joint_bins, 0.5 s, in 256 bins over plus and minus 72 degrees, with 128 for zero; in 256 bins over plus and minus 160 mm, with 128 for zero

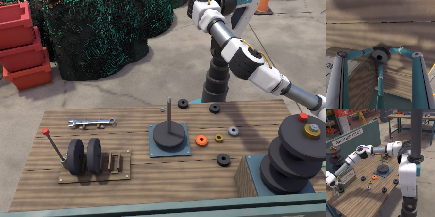R joints 87 7 -114 62 83 -79 18, 710 -95 23, 6 -31 -95, 76 62 -16, 64, tips 0 -38 199, 33 19 199, -33 19 199. Torso joints 330. Base. Camera 982 -777 971, -63 26 -73, 39 92 -1

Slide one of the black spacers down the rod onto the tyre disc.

128 128 128 128 128 128 128 78 128 129 128 123 125 128 128 128 128 128 128 128 128
